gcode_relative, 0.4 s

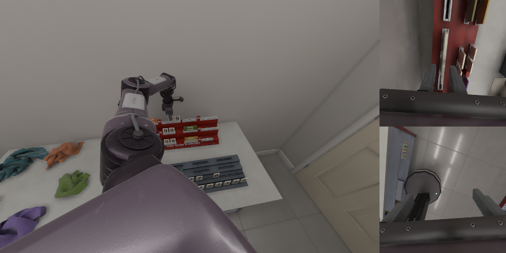R 399 -319 444, 0 0 -100, 0 -100 0, 110. L 349 708 222, 0 0 -100, -43 -90 0, 24. Base. Head 57 46. Camera 99 69 840, 37 58 -73, 84 -55 0

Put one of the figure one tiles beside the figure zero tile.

T2 G91 G1 X-0.2 Y-0.3 Z12.2 A0.0 B0.0 C0.0 S24.5
